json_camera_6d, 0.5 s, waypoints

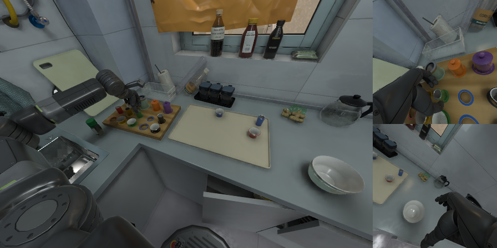R 429 61 200, 8 71 70, 52 -63 58, 96, tips 15 -12 123, 21 106 124, 4 106 125, -13 107 122, -28 104 102. L -263 -87 667, 8 71 70, 14 69 -71, 43, tips 15 -18 124, 23 -76 125, 6 -76 125, -10 -40 66, -22 -39 58. Base. Head 32 37. Camera 1273, -8 -71 -70
{"right": {"position": [0.429, 0.061, 0.200], "rotation": [-0.852, -0.315, 0.418, 0.517, -0.629, 0.580], "gripper": 0.096, "thumb": [0.015, -0.012, 0.123], "index": [0.021, 0.106, 0.124], "middle": [0.004, 0.106, 0.125], "ring": [-0.013, 0.107, 0.122], "little": [-0.028, 0.104, 0.102]}, "left": {"position": [-0.263, -0.087, 0.667], "rotation": [0.987, -0.156, 0.050, 0.144, 0.685, -0.714], "gripper": 0.043, "thumb": [0.015, -0.018, 0.124], "index": [0.023, -0.076, 0.125], "middle": [0.006, -0.076, 0.125], "ring": [-0.010, -0.040, 0.066], "little": [-0.022, -0.039, 0.058]}, "base": [0.000, 0.000, 0.000], "head": [0.550, 0.644]}

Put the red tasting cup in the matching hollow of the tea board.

{"right": {"position": [0.429, 0.061, 0.201], "rotation": [-0.852, -0.316, 0.417, 0.517, -0.630, 0.580], "gripper": 0.096, "thumb": [0.015, -0.012, 0.123], "index": [0.021, 0.106, 0.124], "middle": [0.004, 0.106, 0.125], "ring": [-0.013, 0.107, 0.122], "little": [-0.028, 0.104, 0.102]}, "left": {"position": [-0.087, -0.076, 0.605], "rotation": [0.994, 0.005, -0.111, -0.082, 0.704, -0.705], "gripper": 0.060, "thumb": [0.015, -0.009, 0.124], "index": [0.023, -0.084, 0.125], "middle": [0.006, -0.085, 0.125], "ring": [-0.010, -0.040, 0.066], "little": [-0.021, -0.039, 0.060]}, "base": [0.000, 0.000, 0.000], "head": [0.549, 0.644]}
